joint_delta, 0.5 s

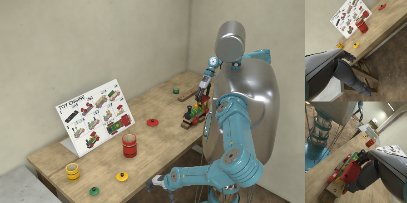R joints 108 131 -123 126 106 -62 -75, 184 -411 137, 1 1 -100, 47 88 1, 75, tips 15 4 124, 21 93 125, 4 94 125. L joints 45 103 -87 131 36 -14 36, 285 375 108, 1 0 -100, -89 45 -1, 96, tips 15 12 123, 21 -106 124, 4 -106 125. Torso joints 382. Base. Camera 119 1194 1092, 20 -82 -53, -97 -23 -1

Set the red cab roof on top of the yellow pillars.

R501498491496497506496487t500499500i500499500m500499500 B500500500
